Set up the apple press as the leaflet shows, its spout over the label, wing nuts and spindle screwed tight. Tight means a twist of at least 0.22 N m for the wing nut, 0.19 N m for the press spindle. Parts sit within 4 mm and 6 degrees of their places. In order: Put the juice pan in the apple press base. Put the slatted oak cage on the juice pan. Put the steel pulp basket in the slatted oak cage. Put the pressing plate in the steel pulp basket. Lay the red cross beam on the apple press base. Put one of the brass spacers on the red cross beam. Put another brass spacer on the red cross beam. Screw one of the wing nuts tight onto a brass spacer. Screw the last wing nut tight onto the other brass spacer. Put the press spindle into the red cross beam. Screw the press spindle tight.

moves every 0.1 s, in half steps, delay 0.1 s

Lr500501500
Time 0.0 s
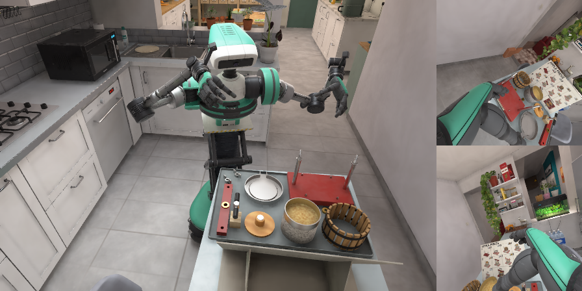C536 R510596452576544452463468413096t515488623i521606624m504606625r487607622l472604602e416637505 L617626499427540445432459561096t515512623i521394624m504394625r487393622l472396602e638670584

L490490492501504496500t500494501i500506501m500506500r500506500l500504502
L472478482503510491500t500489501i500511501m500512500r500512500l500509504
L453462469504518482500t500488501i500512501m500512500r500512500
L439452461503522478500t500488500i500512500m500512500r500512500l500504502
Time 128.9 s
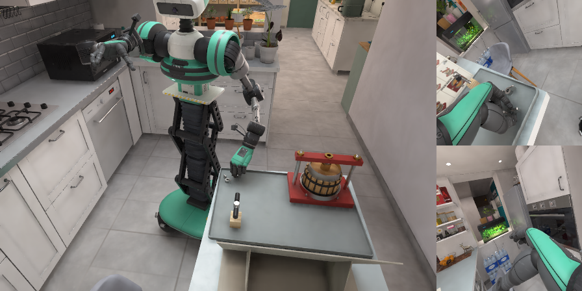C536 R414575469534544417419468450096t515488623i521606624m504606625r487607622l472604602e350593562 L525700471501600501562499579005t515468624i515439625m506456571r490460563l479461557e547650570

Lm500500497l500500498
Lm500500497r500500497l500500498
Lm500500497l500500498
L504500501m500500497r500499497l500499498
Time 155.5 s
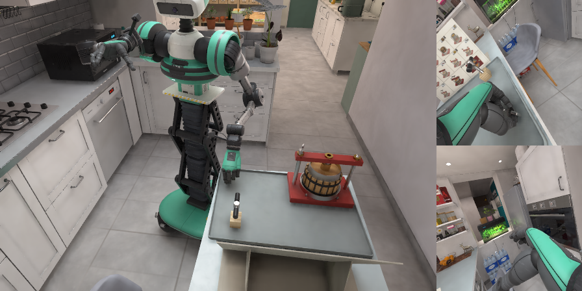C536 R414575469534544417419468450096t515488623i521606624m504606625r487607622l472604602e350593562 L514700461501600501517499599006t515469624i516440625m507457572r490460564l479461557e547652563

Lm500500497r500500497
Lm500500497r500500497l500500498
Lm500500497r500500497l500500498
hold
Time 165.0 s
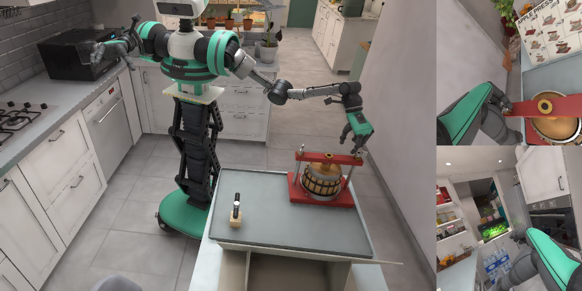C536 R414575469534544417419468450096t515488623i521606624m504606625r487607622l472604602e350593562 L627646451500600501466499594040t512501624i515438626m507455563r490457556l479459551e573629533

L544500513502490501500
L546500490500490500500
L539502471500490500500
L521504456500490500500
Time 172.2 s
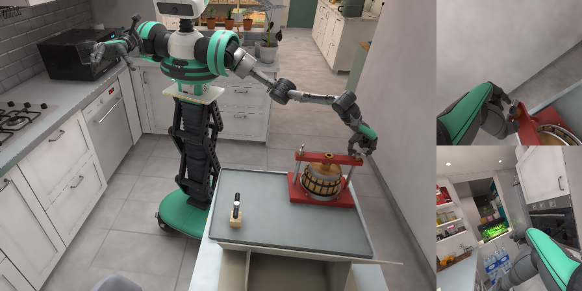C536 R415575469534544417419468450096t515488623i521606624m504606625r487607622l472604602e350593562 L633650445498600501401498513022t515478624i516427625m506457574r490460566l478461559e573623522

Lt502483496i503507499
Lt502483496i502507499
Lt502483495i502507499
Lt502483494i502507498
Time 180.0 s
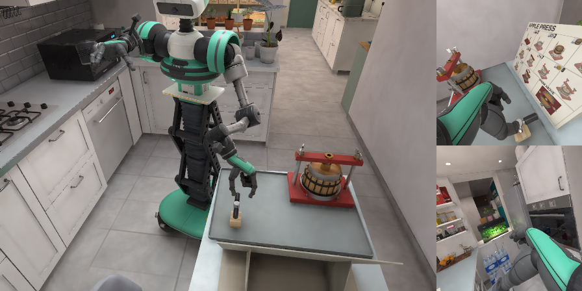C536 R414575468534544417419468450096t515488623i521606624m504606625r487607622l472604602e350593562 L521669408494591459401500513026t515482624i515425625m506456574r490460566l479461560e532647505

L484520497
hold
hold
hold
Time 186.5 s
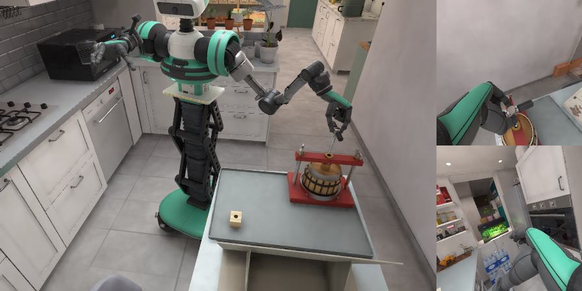C536 R415575469534544417419468450096t515488623i521606624m504606625r487607622l472604602e350593562 L608625447494590458401500513008t515469624i515438626m507455563r490458556l478458551e563640529

hold
hold
hold
L498502499
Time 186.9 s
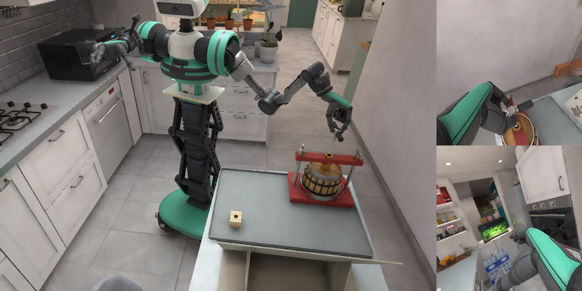C536 R414575469534544417419468450096t515488623i521606624m504606625r487607622l472604602e350593562 L608625447494590458401500513008t515469624i515438626m507455563r490458556l478458551e563640529

L497506501
L497510501
L497510501
L499510502
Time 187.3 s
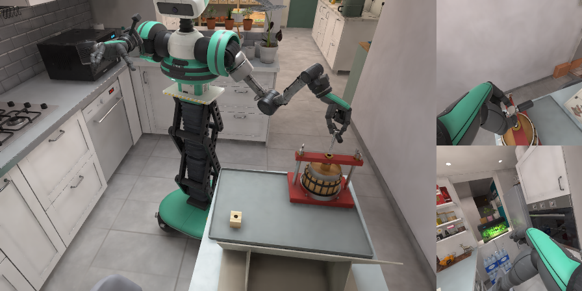C536 R414575469534544417419468450096t515488623i521606624m504606625r487607622l472604602e350593562 L608627447495590458401500513008t515469624i515438626m507455563r490458556l478458551e562641530

L499510502
L500508500
L500508500
hold
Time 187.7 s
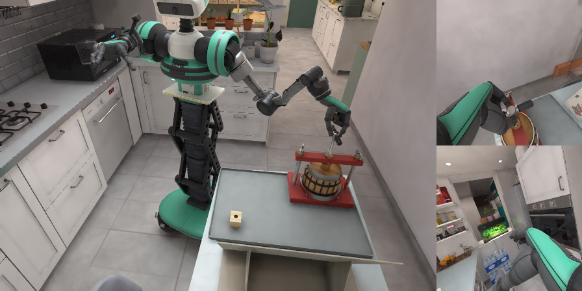C536 R415575469534544417419468450096t515488623i521606624m504606625r487607622l472604602e350593562 L608629447495590457401500513008t515469624i515438626m507455563r490458556l478458551e561642531

hold
L500498500
hold
hold
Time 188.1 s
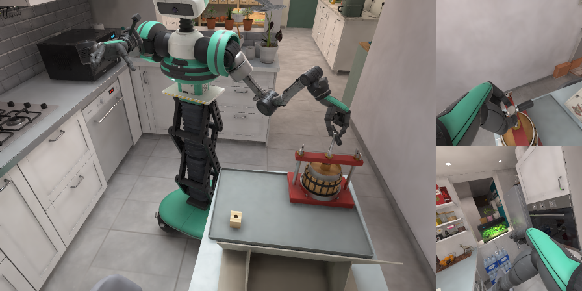C536 R414575469534544417419468450096t515488623i521606624m504606625r487607622l472604602e350593562 L608629448495590458401500513008t515469624i515438626m507455563r490458556l478458551e561642531

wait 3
L500498500500516500500
L503498499500530500500
L503498499500538500500
L502498501498536499500
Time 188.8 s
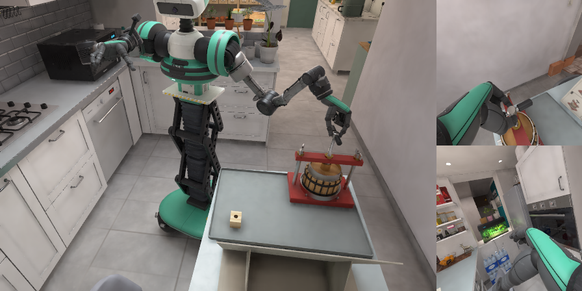C536 R415575469534544417419468450096t515488623i521606624m504606625r487607622l472604602e350593562 L608629447487590459405500530008t516469624i515438626m507455563r490458556l478458551e561642531

L502498501498522499500
L500498500
hold
hold
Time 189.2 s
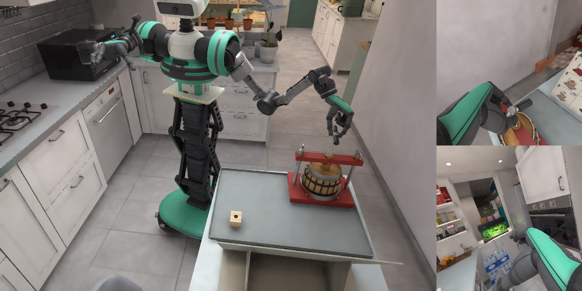C536 R415575469534544417419468450096t515488623i521606624m504606625r487607622l472604602e350593562 L608629447483590460408500539008t516469624i515439626m507455563r490458556l478458551e561642532

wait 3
L498500499
hold
hold
Lt496512500i499496500r500499500
Lt495517501i499492501
Lt494521501i499491501
L497500501t496521500i499491501
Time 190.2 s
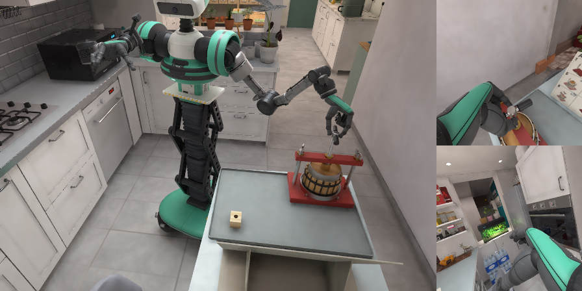C536 R415575469534544417419468450096t515488623i521606624m504606625r487607622l472604602e350593562 L608629447483590460408500539023t512481625i515433626m507455563r490457556l478458550e561642532

Lt496519498i502494500
Lt497516498i503495500
Lt498513498i503495500
Lt498510498i503494500
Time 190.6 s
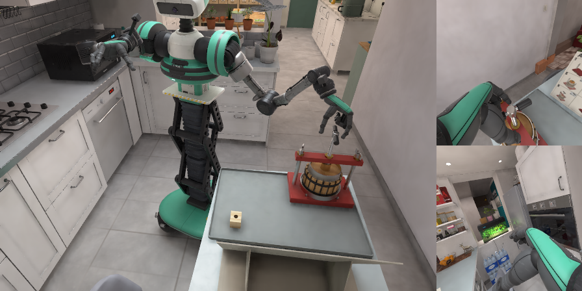C536 R414575469534544417419468450096t515488623i521606624m504606625r487607622l472604602e350593562 L608629447483590460408500539053t508507623i517424627m507455563r490457556l478458550e561642532

Lt498511496i503495500
Lt498512495i503495500
Lt499510496i502494500
Li501495499
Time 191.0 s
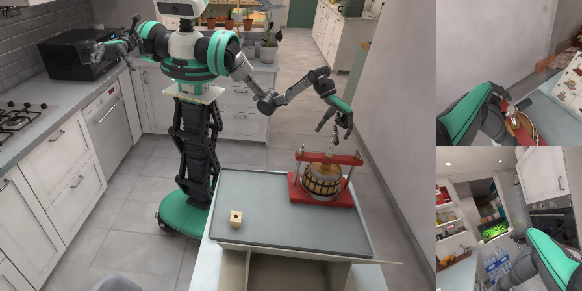C536 R414575469534544417419468450096t515488623i521606624m504606625r487607622l472604602e350593562 L608629447483590460408500539068t505519619i520418627m507455563r490457556l478458550e561642532

L497500497i500495499
L477502486i500495499
L453504478
L424504489e487514508
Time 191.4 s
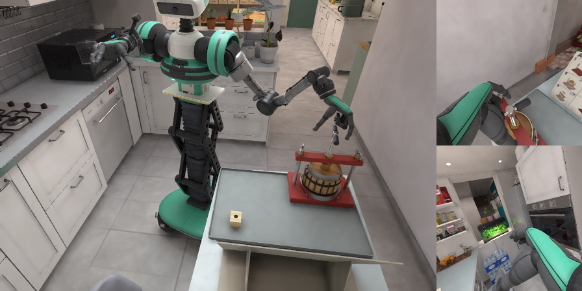C536 R415575469534544417419468450096t515488623i521606624m504606625r487607622l472604602e350593562 L603630445483590460408500539075t505522618i521411626m507455563r490457556l478458550e560643531

L409502514i500499500e480522521
L430502557500502500500e474530540
L469500591i501505501e471532554
L529500590i500506501e485518545
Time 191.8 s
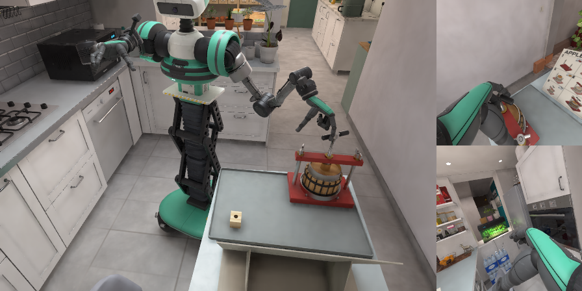C536 R414575468534544417419468450096t515488623i521606624m504606625r487607622l472604602e350593562 L590631452484590460408501539077t505523618i522408625m507455563r490457556l478458550e555649539

L576502562i499505500e502498524
L597504505i498501499e524480491
L586504451i497496499e537466464
L538506413i498492499
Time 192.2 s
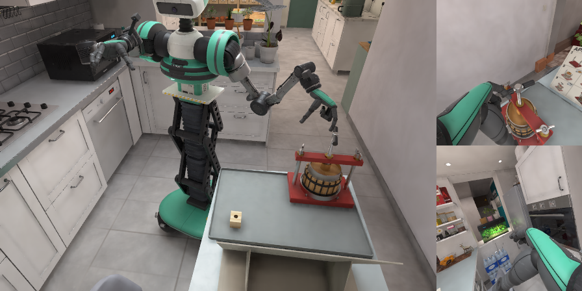C536 R414575469534544417419468450096t515488623i521606624m504606625r487607622l472604602e350593562 L606631458483590460408500540073t505523618i520415625m507455563r490457556l478458550e559646539

L484504404i499491499
L432500433i502491499
L403500480i504495500
L413500540i504501501e473530535
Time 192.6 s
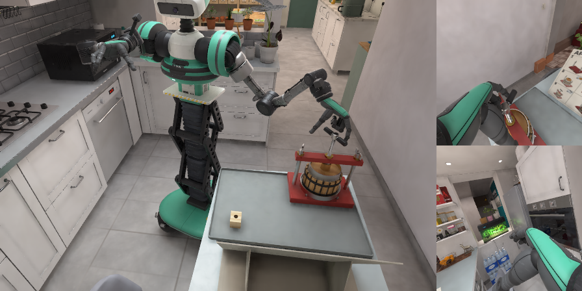C536 R415575468534544417419468450096t515488623i521606624m504606625r487607622l472604602e350593562 L596632444483590461408500539080t505523617i520402624m507455563r490457556l478458550e559645533

L447500583i504506502e471532556
L508500596i502509501e477522556
L560502579i500508501e494508538
L592504529e518486504
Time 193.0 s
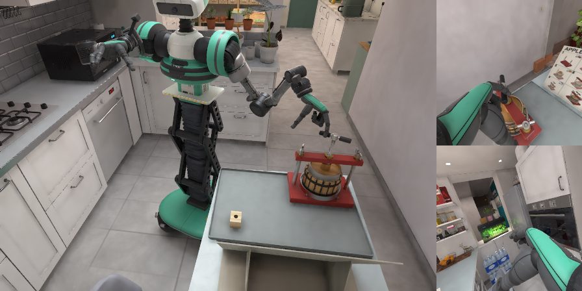C536 R414575469534544417419468450096t515488623i521606624m504606625r487607622l472604602e350593562 L595632461484590460408501539075t505523617i525411626m507455563r490457556l478458550e554649544

L593506474e534472474
L557502424
L510504402
L452502418
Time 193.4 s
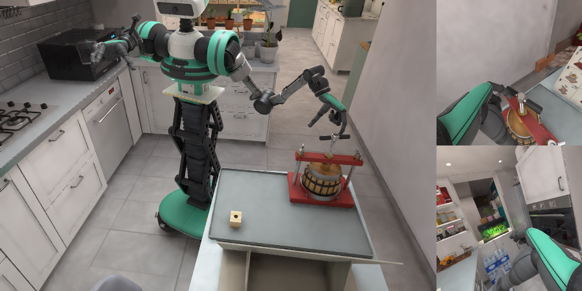C536 R415575469534544417419468450096t515488623i521606624m504606625r487607622l472604602e350593562 L607633450482590460408500540074t505523618i523413626m507455563r490457556l478458550e561644536

L411502457
L403500518e475524523
L427500566e471532549
L481500593e474526559
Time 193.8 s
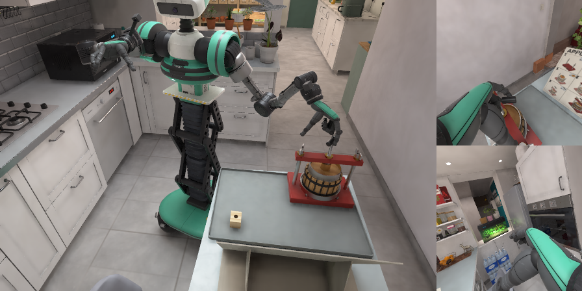C536 R414575468534544417419468450096t515488623i521606624m504606625r487607622l472604602e350593562 L592633448484590460408501539076t505523617i524410626m507455563r490457556l478458550e556648539

L537502591i500504500
L580504550
L597506499
L574504443
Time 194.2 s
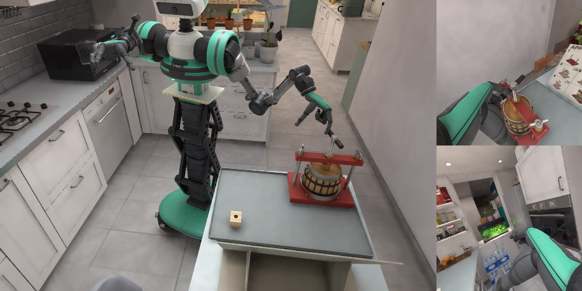C536 R414575469534544417419468450096t515488623i521606624m504606625r487607622l472604602e350593562 L603634461483590460408501540073t505523617i524416626m507455563r490457556l478458550e556648543

L533504408i500497500
L474504409e518478458
L425502435
L404500491
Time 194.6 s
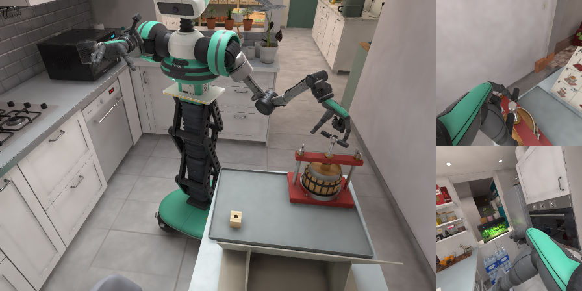C536 R415575468534544417419468450096t515488623i521606624m504606625r487607622l472604602e350593562 L604635446483590461408500539074t505523618i524413626m507455563r490457556l478458550e560644535

L413498547
L458500587
L512502597e478520560
L566504569e500500538
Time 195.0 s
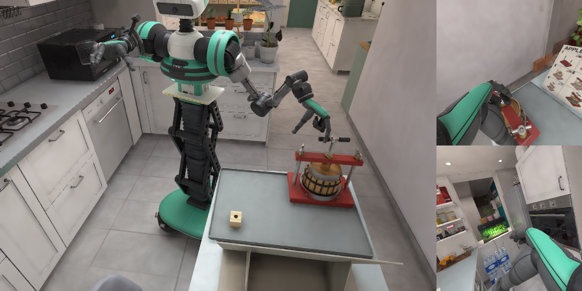C536 R414575469534544417419468450096t515488623i521606624m504606625r487607622l472604602e350593562 L591635458484590460408501539075t505523617i525412626m507455563r490457556l478458550e554650545

L595504524
L588504464
L555504419
L497504404
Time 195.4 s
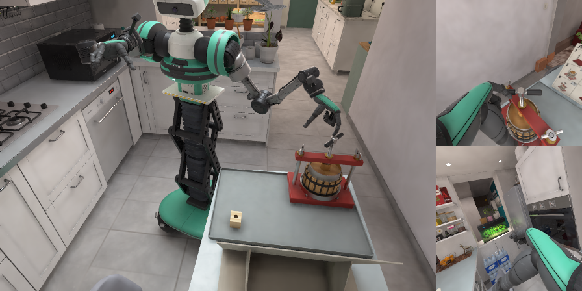C536 R415575469534544417419468450096t515488623i521606624m504606625r487607622l472604602e350593562 L607635457483590460408500540073t505523617i524416626m507455563r490457556l478458550e559645540

L443502418e508488465
L410500467
L403500524
L437500574
